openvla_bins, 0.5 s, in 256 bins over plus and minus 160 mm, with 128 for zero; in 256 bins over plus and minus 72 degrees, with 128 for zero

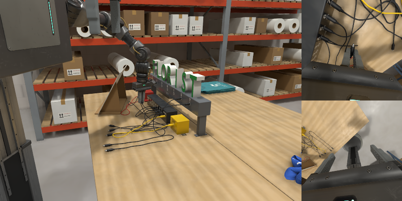R -100 -165 484, 1 95 32, -20 31 -93, 110. L -59 2 1321, -5 94 33, -80 16 -58, 11. Base. Camera 530, -1 -95 -32

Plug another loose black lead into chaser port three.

128 128 128 128 128 128 255 141 107 163 128 63 87 0 128 128 128
